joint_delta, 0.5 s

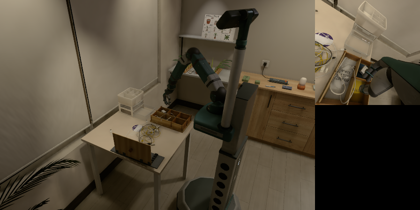R joints 21 47 101 14 -3, 561 -180 186, -32 9 -94, 89 -30 -33, 18, tips 15 30 125, 24 63 125, 7 63 125. Torso joints 756. Base. Camera -329 1239 1151, 50 -70 -51, -82 -58 0

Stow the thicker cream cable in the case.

R544523435661529499t500500500i500501500 B500500500
